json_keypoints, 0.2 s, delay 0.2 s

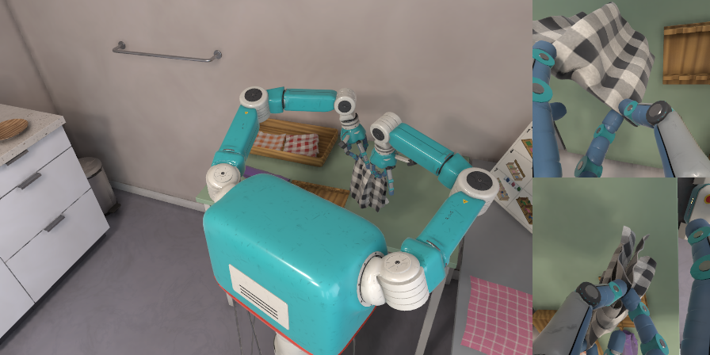R 473 -6 248, 22 8 -97, -76 64 -12, 0, tips 0 -2 122, 75 0 122, 0 8 123, -75 0 122. L 512 108 250, 9 -23 -97, -83 52 -20, 0, tips 0 6 123, 75 0 122, 0 -7 123, -76 0 122. Base. Camera -502 -463 1095, 55 56 -62, 66 -75 -9
{"right": {"points": [447.1, -15.3, 364.5, 480.5, -12.3, 248.8, 465.4, 0.5, 246.5], "thumb": [0.0, -2.2, 122.4], "index": [75.0, 0.0, 121.9], "middle": [0.0, 7.8, 123.4], "ring": [-75.2, 0.0, 122.1]}, "left": {"points": [500.6, 135.1, 366.0, 503.4, 113.2, 247.7, 519.9, 102.7, 251.7], "thumb": [0.0, 6.2, 123.0], "index": [75.5, 0.0, 121.8], "middle": [0.0, -6.6, 123.0], "ring": [-75.6, 0.0, 121.6]}, "base": [0.0, 0.0, 0.000]}

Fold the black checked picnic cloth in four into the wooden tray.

{"right": {"points": [445.5, -14.4, 365.0, 478.7, -11.2, 249.3, 463.5, 1.5, 247.1], "thumb": [0.0, 19.3, 106.6], "index": [75.9, 0.0, 122.1], "middle": [0.0, -23.6, 98.4], "ring": [-75.1, 0.0, 122.2]}, "left": {"points": [498.5, 136.2, 366.8, 501.4, 114.3, 248.4, 517.9, 103.8, 252.5], "thumb": [0.0, -15.4, 107.3], "index": [75.4, 0.0, 121.9], "middle": [0.0, 24.4, 97.5], "ring": [-75.3, 0.0, 121.7]}, "base": [0.7, -4.1, 0.076]}
